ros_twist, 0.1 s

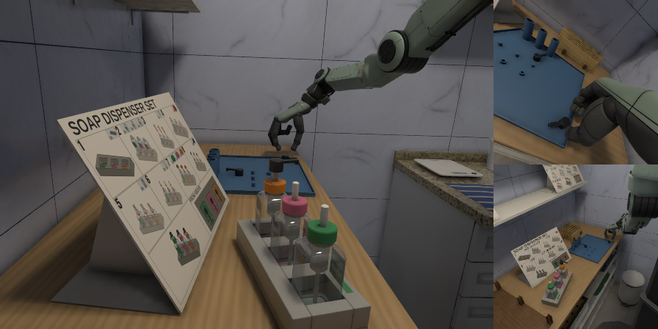R 626 -414 58, 0 0 -100, 95 31 0, 34, tips 20 30 149, 31 83 150, 8 83 150, -13 48 80. Base. Camera 295 766 341, 36 -89 -28, -92 -39 4

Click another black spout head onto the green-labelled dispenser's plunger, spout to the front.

twist: {linear: {x: 0.000, y: 0.000, z: 0.000}, angular: {x: 0.00, y: 0.00, z: 0.00}}
gripper: {position: 0.034}
thumb: {thumb_x: 0.000, thumb_y: 0.000, thumb_z: 0.000}
index: {index_x: 0.000, index_y: 0.000, index_z: 0.000}
middle: {middle_x: 0.000, middle_y: 0.000, middle_z: 0.000}
ring: {ring_x: 0.000, ring_y: 0.000, ring_z: 0.000}
cmd_vel: {linear: {x: 0.000, y: 0.000}, angular: {z: 0.00}}
